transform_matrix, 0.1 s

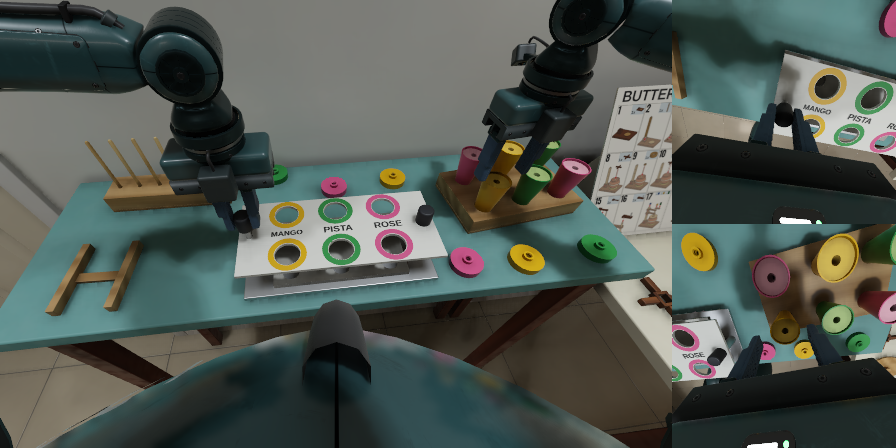R 470 -260 120, 1 0 -100, 23 -97 0, 62. L 376 130 107, -1 0 -100, 13 -99 0, 23. Base. Head 0 50. Camera 106 0 418, 64 0 -77, 0 -100 0
right matrix: 0.973 0.230 0.009 0.470 0.230 -0.973 0.002 -0.260 0.009 0.000 -1.000 0.120; gripper: 0.062
left matrix: 0.992 0.126 -0.006 0.376 0.126 -0.992 0.002 0.130 -0.006 -0.003 -1.000 0.107; gripper: 0.023
base: 0.000 0.000 0.000
head: 0.002 0.873

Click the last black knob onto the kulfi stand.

right matrix: 0.971 0.238 0.000 0.469 0.238 -0.971 0.002 -0.262 0.000 -0.002 -1.000 0.103
left matrix: 0.992 0.126 -0.006 0.376 0.126 -0.992 0.002 0.130 -0.005 -0.003 -1.000 0.102; gripper: 0.000
